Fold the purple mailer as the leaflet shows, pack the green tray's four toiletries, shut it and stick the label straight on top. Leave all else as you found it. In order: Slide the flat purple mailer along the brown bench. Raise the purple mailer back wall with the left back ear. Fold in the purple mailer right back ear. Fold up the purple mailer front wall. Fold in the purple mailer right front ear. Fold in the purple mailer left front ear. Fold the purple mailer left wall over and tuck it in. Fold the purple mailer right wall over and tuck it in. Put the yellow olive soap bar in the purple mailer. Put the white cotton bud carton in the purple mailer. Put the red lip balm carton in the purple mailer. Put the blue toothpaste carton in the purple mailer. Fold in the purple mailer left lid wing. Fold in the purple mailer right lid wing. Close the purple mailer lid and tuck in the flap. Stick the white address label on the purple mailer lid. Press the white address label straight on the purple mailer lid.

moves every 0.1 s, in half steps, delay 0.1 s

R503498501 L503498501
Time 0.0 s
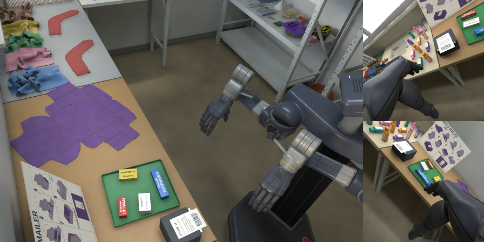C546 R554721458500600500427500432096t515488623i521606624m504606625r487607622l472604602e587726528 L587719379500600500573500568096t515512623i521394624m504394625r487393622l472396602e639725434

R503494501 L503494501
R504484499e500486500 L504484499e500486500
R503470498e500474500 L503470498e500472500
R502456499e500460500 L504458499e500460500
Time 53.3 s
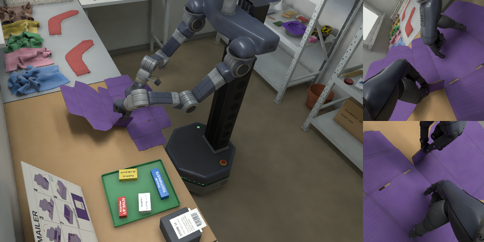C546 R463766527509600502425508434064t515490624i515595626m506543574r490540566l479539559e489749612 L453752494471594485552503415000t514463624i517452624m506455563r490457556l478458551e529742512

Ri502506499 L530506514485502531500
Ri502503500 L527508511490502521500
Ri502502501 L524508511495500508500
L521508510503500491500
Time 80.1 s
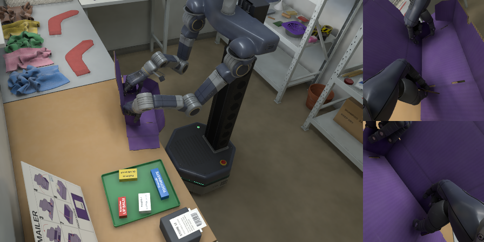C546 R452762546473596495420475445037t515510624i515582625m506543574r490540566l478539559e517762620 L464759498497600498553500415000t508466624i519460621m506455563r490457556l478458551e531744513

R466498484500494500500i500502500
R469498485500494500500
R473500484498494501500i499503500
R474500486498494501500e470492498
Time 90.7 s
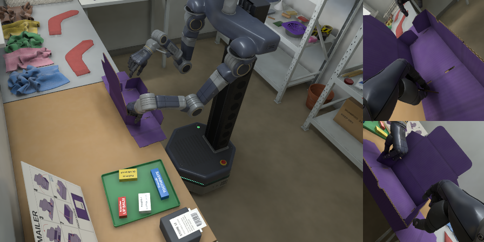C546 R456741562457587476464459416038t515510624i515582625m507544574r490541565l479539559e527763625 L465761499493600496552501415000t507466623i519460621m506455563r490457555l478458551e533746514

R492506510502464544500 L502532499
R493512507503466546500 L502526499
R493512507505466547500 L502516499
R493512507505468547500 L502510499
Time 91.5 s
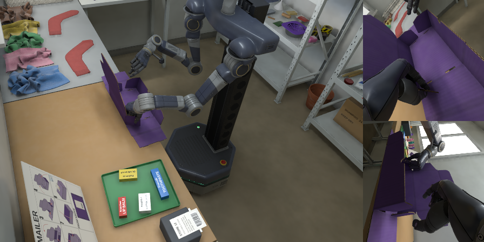C546 R452743565428551453531462413038t515510624i515583625m507544574r490540566l479539560e542763623 L465760499496600498552500415000t507465623i519460622m506455563r490457556l478458551e532745513

hold
R503500501
hold
hold
hold
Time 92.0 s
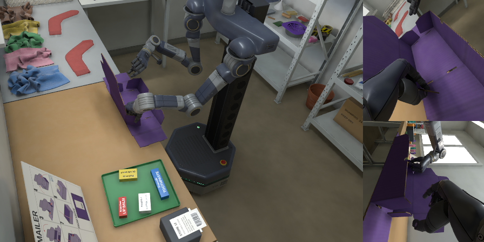C546 R452743565429550451533463413038t515510624i515583625m507544574r490540566l479539560e542763623 L465760499497600498553500415000t507465623i519460622m506455563r490457556l478458551e532745513

R503500501
R507498503
R507498503501500502500
hold
hold
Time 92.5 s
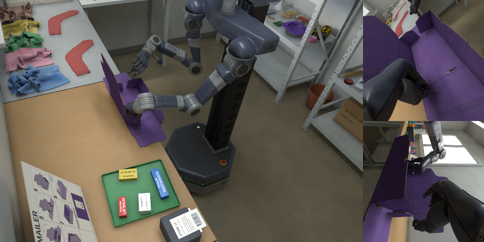C546 R453743566428550451534464413038t515510624i515583625m507544574r490540566l479539560e543763623 L465760499497600498553500415000t507465623i519460622m506455563r490457556l478458551e532745513

R485512488
R469526478
R458532472500502500500
R460536471
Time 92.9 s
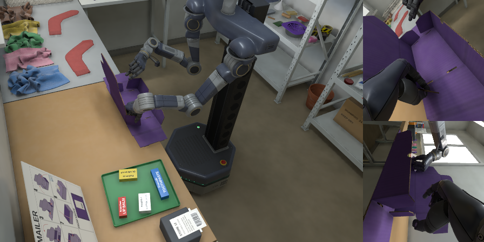C546 R447747562428550452533464413038t515510624i515583625m507544574r490540566l479539560e539763624 L465760499497600498552500415000t507465623i519460621m506455563r490457556l478458551e532745513

R476538482
R491538494
R498532497
R496526493
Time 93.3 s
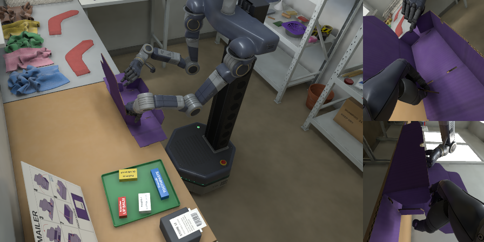C546 R443755559428550452533464413038t515510624i515583625m507544574r490540566l479539560e538763624 L465760499497600498553500415000t507465623i519460621m506455563r490457556l478458551e532745513

R488520489
R484514487
R490508492
hold
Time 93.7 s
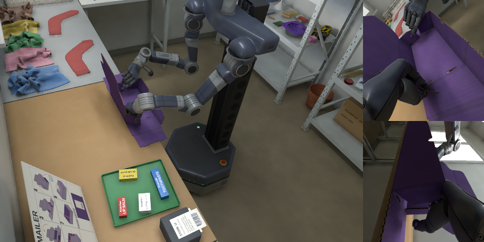C546 R440759557428550452533464413038t515510624i515583625m507544574r490540566l479539560e536763624 L465760499497600498553500415000t507465623i519460621m506455563r490457556l478458551e532745513

hold
R504482502
R508468505
R518472512
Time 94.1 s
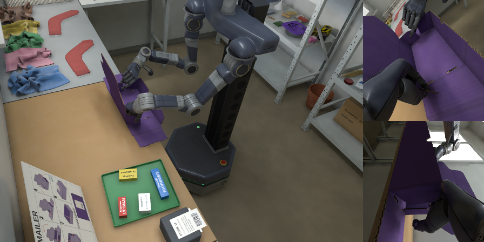C546 R441756557428550452533464413038t515510624i515583625m507544574r490540566l479539560e535763624 L465760499497600498553500415000t507465623i519460621m506455563r490457556l478458551e532745513

R524484518
R519492514
hold
hold
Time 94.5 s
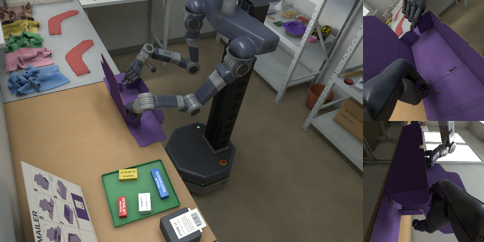C546 R444753560428550452533464413038t515510624i515583625m507544574r490540566l479539560e538763624 L465760499497600498553500415000t507465623i519460621m506455563r490457556l478458551e532745513

R502500499
R503500498
R503504491
R505510485
R504514488
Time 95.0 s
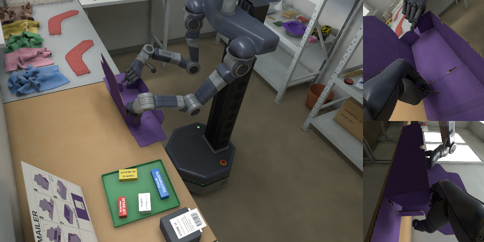C546 R444755557428550452533464413038t515510624i515583625m507544574r490540566l479539560e539763624 L465760499497600498553500415000t507465623i519460621m506455563r490457556l478458551e532745513

R499516496
R493514497m500500501
R489512498
R486510497
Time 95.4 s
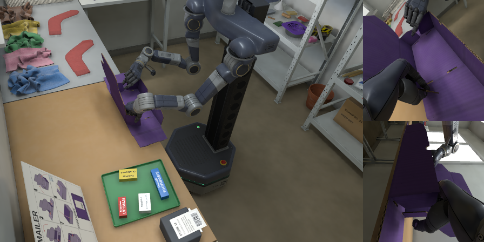C546 R443758557428550452533464413038t515510624i515583625m506544575r490540566l479539560e538763624 L465760499497600498552500415000t507465623i519460621m506455563r490457556l478458551e532745513

R485510495
Rm499500500
hold
hold
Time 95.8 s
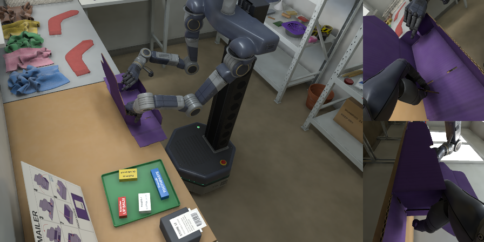C546 R441759556428550452533464413038t515510624i515583625m506544575r490540566l479539560e536763624 L465760499497600498552500415000t507465623i519460621m506455563r490457556l478458551e532745513

hold
hold
R500498500
Rm501500500
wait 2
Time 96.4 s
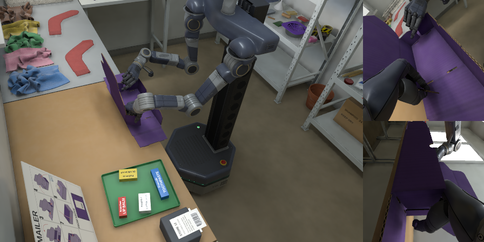C546 R441759556428550452533464413038t515510624i515583625m506544574r490540566l479539560e536763624 L465760499497600498552500415000t507465623i519460621m506455563r490457556l478458551e532745513

Rt500503500i503498500
Rt502519500i505492501
Rt501519501i505487499
Rt502519500i504487498
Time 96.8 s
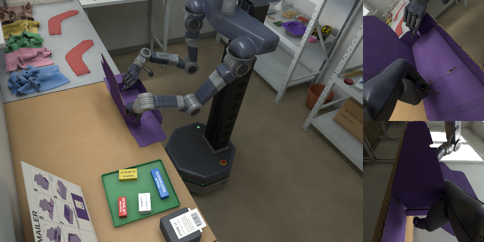C546 R441759556428550452533464413017t517526625i521572625m506544574r490540566l479539560e536763624 L465760499497600498552500415000t507465623i519460621m506455563r490457556l478458551e532745513

Rt502519498i503487497
Rt502516498i501487497
Ri499488496
Ri499488495
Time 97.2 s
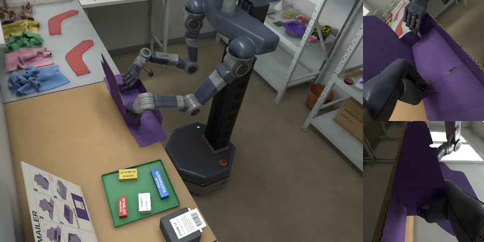C546 R441759556428550452533464413000t519542624i522558621m506544574r490540566l479539560e536763624 L465760499497600498552500415000t507465623i519460621m506455563r490457556l478458551e532745513

Rt500504499i499488495
Rt500507497i499488494
Rt500510495i498489494
Rt500514493
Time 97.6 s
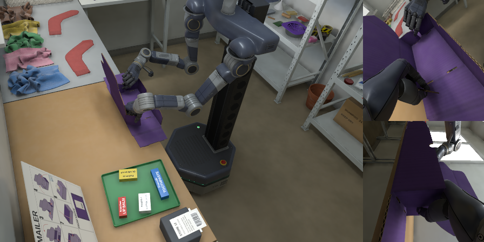C546 R440759556428550452533464413000t517541623i522554620m506544574r490540566l479539560e536763624 L465760499497600498552500415000t507465623i519460621m506455563r490457556l478458551e532745513

Rt500517492
R503498501t502523489i499489494
Rt503526487
hold
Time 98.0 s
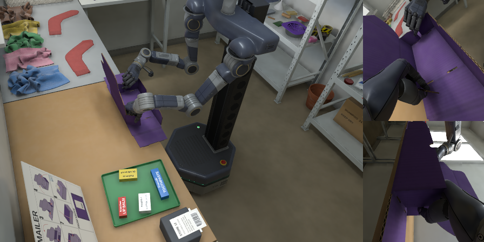C546 R441759556428550452533464413000t517544622i521556620m506544575r490540566l479539560e536763624 L465760499497600498553500415000t507465623i519460621m506455563r490457556l478458551e532745513

Rt503523488i499486493
hold
Rt503521489
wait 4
R503504501
R503514501
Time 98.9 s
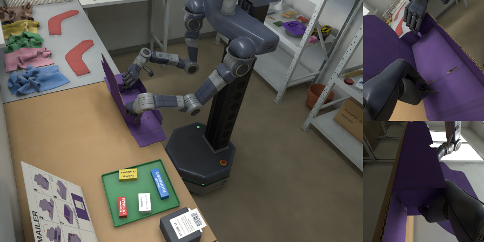C546 R441759556428550452533464413000t517545622i522557620m506544575r490540566l479539560e536763624 L465760499497600498553500415000t507465623i519460621m506455563r490457556l478458551e532745513

R503516501 L503504501
R503514501
hold
Rt504519490
hold
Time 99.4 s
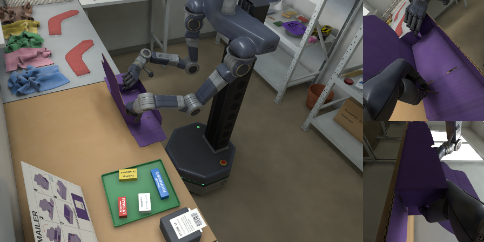C546 R441760556428550452532463413000t516546621i522557620m506545575r490540566l479539560e536763624 L465760499496600498552500415000t507465623i519460621m506455563r490457556l478458551e532745513

hold
L496500512t506480493i503515491
R503512501 L491498523t501497499i500503499
R503512501 L486494530t500501500i500499501
L483492533t500501500i500498501
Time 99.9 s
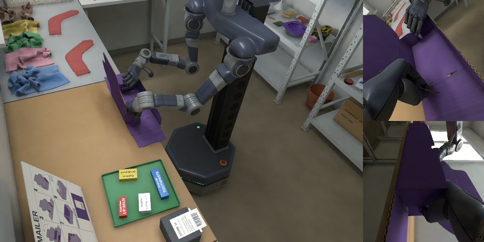C546 R441760556428550452532464413000t516546621i522558620m506545575r490540566l479539560e536763624 L463759503497600498552500415000t506469624i518458622m506455563r490457556l478458551e531745514

L484488530t500501500i499497501
L488480525t502503499i499492500m500500502r500501501l500501501
L497462514502496499500t506511499i497476501m500501506r500501502l500500503
L508446502504492495500t509520499i497463500r500502506l500501504
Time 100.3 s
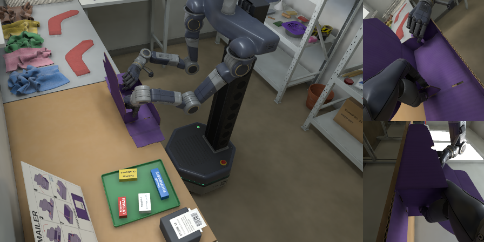C546 R441760556428550452532464413000t516546621i522558620m506545575r490540566l479539560e537763624 L462753508498600499554500416013t510477623i516442624m506456567r490458558l478459553e529743516

L519444497504488495500t506524500i498470501m500500503r500501504l501503504
L528450496503484498500t503523501i500473501m500501504r500501506l501502504e506500480
L550470496503472501500t500513501i500485501m500500505r500501505l501501504e536526474
L570490495503462501500t500503500m500500505r500501503e559546485
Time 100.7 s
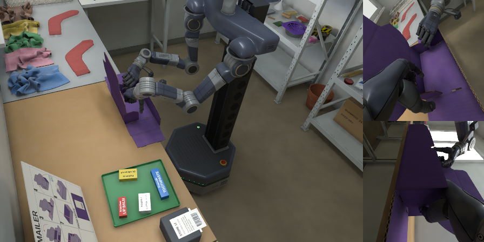C546 R441760556428550452532463413000t516546621i522558620m506545576r490540566l479539560e537763624 L468745507499600501565501424053t515501624i515410625m506457572r490460564l479461558e531744513

L588498495504454502500t500497500r500500502e574554500
L595498495505448504500e580554512
L598500496505446504500e580550524
L598504496504446502500
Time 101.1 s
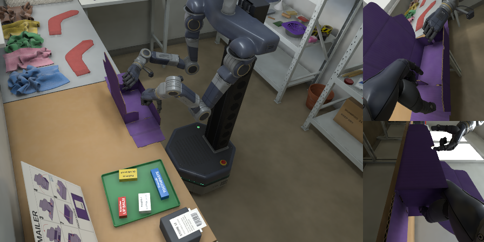C546 R441760556428550452532464413000t516546621i522558620m506545576r490540566l479539560e536763624 L490744506495600503590506458051t515499624i515408625m506456574r490460566l479461559e548756515

L594508498501446502500
L588514502501448502500
L572522503500454500500
L550528503501464497500
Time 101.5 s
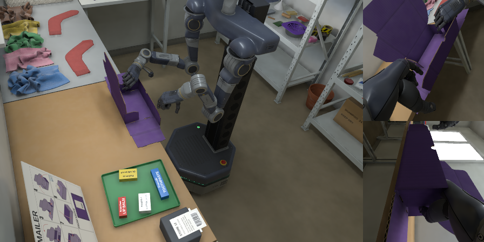C546 R441760556428550452532464413000t516546621i522558620m506545576r490540566l479539560e536763624 L507748506492600501599508493051t515499624i515408625m506456574r490460566l479461559e567763524

L523540502501476497500
L497548499500484500500
R503512501 L475536495500486500500
L460516490500488500500
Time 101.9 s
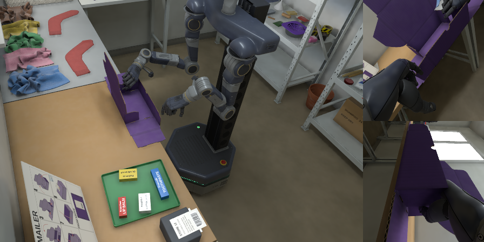C546 R441760556428550452532464413000t516546621i522558620m506545576r490540566l479539560e536763624 L507756506493600501600507505051t515499624i515408625m506456574r490460566l479461559e579764530

L445502493497488499500
L437496503499486498500
L435494521499486496500
L439494535500484493500i500498500
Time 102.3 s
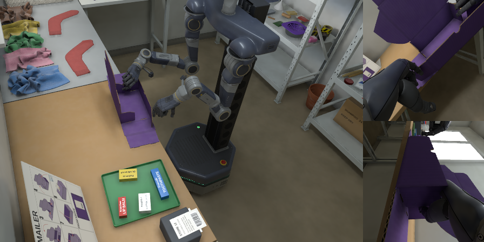C546 R440761556428551453532464412000t516546621i523559621m506544576r490540566l479539560e536763624 L492756507496600500598504517051t515499624i515410625m506456574r490460566l479461559e570763526

L452494548500480493500
R504510499 L465496559501480494500i501497500
R506510498 L478498565502478496500i501496500
L491498566502476499500
